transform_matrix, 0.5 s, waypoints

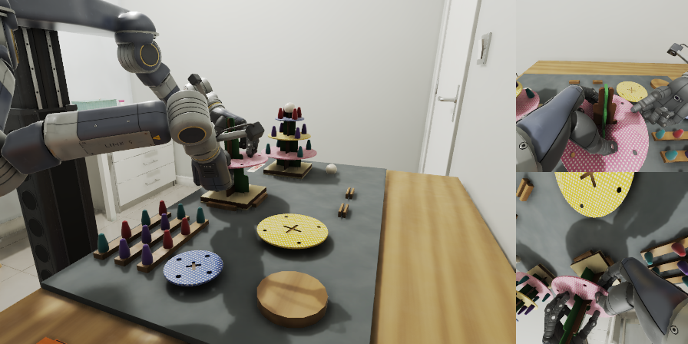R 484 17 123, -31 95 -12, 9 -9 -99, 4, tips 15 40 122, 21 59 124, 6 58 124, -10 43 56, -22 41 51. L 454 95 136, 23 -60 -77, -96 -26 -8, 78, tips 14 0 124, 24 -93 126, 6 -94 125, -10 -40 66, -21 -39 59. Base. Camera 822 -595 326, -38 88 -30, 92 39 0
right matrix: 0.948 0.093 -0.305 0.484 0.313 -0.092 0.945 0.017 0.060 -0.991 -0.116 0.123; gripper: 0.004; thumb: 0.015 0.040 0.122; index: 0.021 0.059 0.124; middle: 0.006 0.058 0.124; ring: -0.010 0.043 0.056; little: -0.022 0.041 0.051
left matrix: 0.155 -0.961 0.228 0.454 -0.755 -0.264 -0.600 0.095 0.637 -0.079 -0.767 0.136; gripper: 0.078; thumb: 0.014 0.000 0.124; index: 0.024 -0.093 0.126; middle: 0.006 -0.094 0.125; ring: -0.010 -0.040 0.066; little: -0.021 -0.039 0.059
base: 0.000 0.000 0.000

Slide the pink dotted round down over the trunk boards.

right matrix: 0.948 0.094 -0.305 0.488 0.313 -0.092 0.945 0.007 0.060 -0.991 -0.117 0.123; gripper: 0.019; thumb: 0.015 0.030 0.124; index: 0.023 0.064 0.125; middle: 0.006 0.063 0.125; ring: -0.010 0.040 0.064; little: -0.021 0.040 0.056
left matrix: 0.157 -0.961 0.228 0.454 -0.755 -0.265 -0.600 0.095 0.637 -0.078 -0.767 0.135; gripper: 0.056; thumb: 0.016 -0.018 0.125; index: 0.023 -0.085 0.126; middle: 0.006 -0.085 0.125; ring: -0.010 -0.040 0.063; little: -0.021 -0.039 0.057
